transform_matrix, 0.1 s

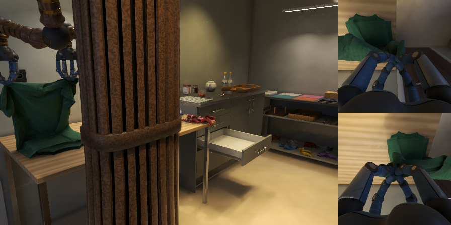R 615 -79 1201, 0 0 -100, 70 72 0, 12, tips 0 -16 174, 12 0 172, -1 15 173, -13 0 172. L 643 235 1199, 1 1 -100, -71 70 0, 7, tips 0 14 174, 12 1 173, 0 -13 173, -13 0 173. Base. Camera -809 517 1319, 69 -69 -22, -71 -70 0
right matrix: -0.716 0.698 0.005 0.615 0.699 0.716 0.002 -0.079 -0.002 0.005 -1.000 1.201; gripper: 0.012; thumb: 0.000 -0.016 0.174; index: 0.012 0.000 0.172; middle: -0.001 0.015 0.173; ring: -0.013 0.000 0.172
left matrix: -0.700 -0.714 0.007 0.643 -0.714 0.700 0.008 0.235 -0.011 0.001 -1.000 1.199; gripper: 0.007; thumb: 0.000 0.014 0.174; index: 0.012 0.001 0.173; middle: 0.000 -0.013 0.173; ring: -0.013 0.000 0.173
base: 0.000 0.000 0.000

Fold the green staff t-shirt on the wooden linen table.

right matrix: -0.715 0.699 0.002 0.598 0.699 0.715 0.001 -0.082 -0.001 0.002 -1.000 1.203; gripper: 0.000; thumb: 0.000 0.004 0.160; index: -0.017 0.000 0.150; middle: 0.000 -0.014 0.151; ring: 0.015 0.000 0.150
left matrix: -0.700 -0.714 0.002 0.621 -0.714 0.700 0.006 0.232 -0.006 0.002 -1.000 1.197; gripper: 0.000; thumb: 0.000 -0.007 0.159; index: -0.018 0.000 0.148; middle: 0.000 0.018 0.148; ring: 0.018 0.000 0.148
